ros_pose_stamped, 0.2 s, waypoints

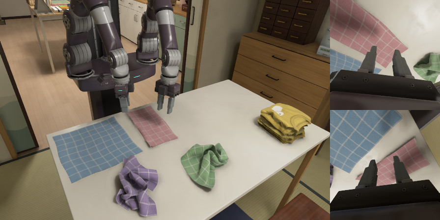R 361 -92 882, 3 7 -100, -85 53 1, 39. L 461 48 882, 7 -13 -99, 91 42 1, 39. Base. Camera 1132 -415 1420, -68 47 -56, 55 84 4
right_pose: {position: {x: 0.3614, y: -0.0918, z: 0.8824}, orientation: {x: -0.484, y: 0.874, z: 0.024, w: 0.030}}
right_gripper: {position: 0.0393}
left_pose: {position: {x: 0.4605, y: 0.0482, z: 0.8819}, orientation: {x: 0.539, y: 0.839, z: -0.037, w: 0.065}}
left_gripper: {position: 0.0392}
base: {forward: 0.0000, left: 0.0000, turn_left: 0.000}

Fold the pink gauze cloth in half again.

right_pose: {position: {x: 0.3739, y: -0.0822, z: 0.8767}, orientation: {x: -0.547, y: 0.836, z: 0.026, w: 0.033}}
left_pose: {position: {x: 0.4490, y: 0.0558, z: 0.8761}, orientation: {x: 0.601, y: 0.797, z: -0.038, w: 0.058}}
base: {forward: -0.0001, left: -0.0004, turn_left: -0.001}
